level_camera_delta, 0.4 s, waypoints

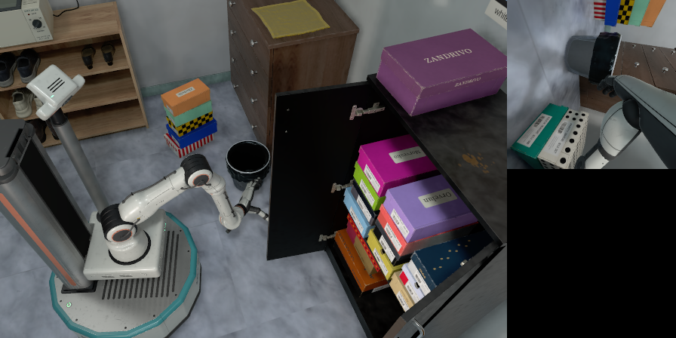R 63 1675 1161, 84 50 23, -27 0 96, 136, tips 22 -43 159, 30 174 158, 6 175 159, -17 176 154, -42 171 126. Base. Camera 1870, 0 77 64, 100 0 0

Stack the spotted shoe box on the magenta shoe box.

R563576517500513499500t500500499i500499500r500500500l500500500
